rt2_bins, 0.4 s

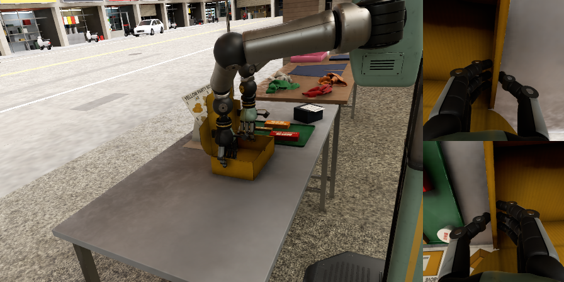R 547 -126 67, 0 1 -100, 0 100 1, 8, tips 0 -13 145, 23 13 146, 0 13 147, -23 12 146. L 552 134 64, 1 2 -100, 1 100 2, 8, tips 0 15 145, 23 -11 147, 0 -11 147, -23 -11 147. Base. Camera 71 1092 614, 45 -80 -39, -89 -45 -9

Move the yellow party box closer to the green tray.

0 128 128 128 128 128 128 202 128 120 128 128 137 128 128 137 128 128 137 128 128 128 128 128 128 128 202 128 136 128 128 120 128 128 120 128 128 119 127 128 128 128
